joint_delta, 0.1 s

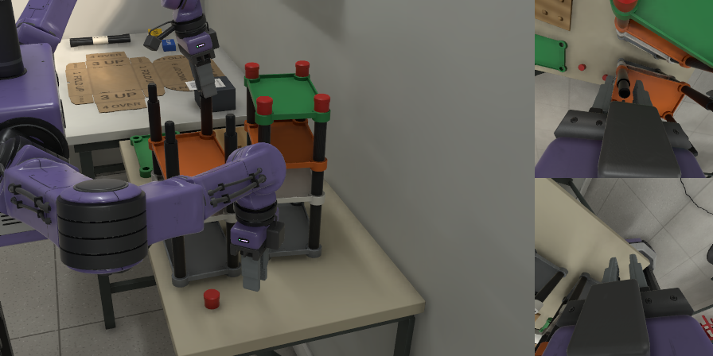R joints 141 71 32 127 71 90 -120, 401 -300 151, 0 0 -100, -64 -77 0, 22. L joints 149 37 59 117 -30 -91 96, 425 115 342, 21 0 -98, 7 -100 1, 38. Torso joints 708. Base. Camera 137 -1114 821, 29 83 -49, 95 -32 1

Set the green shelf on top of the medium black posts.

L528491506464554454486500 B500500500
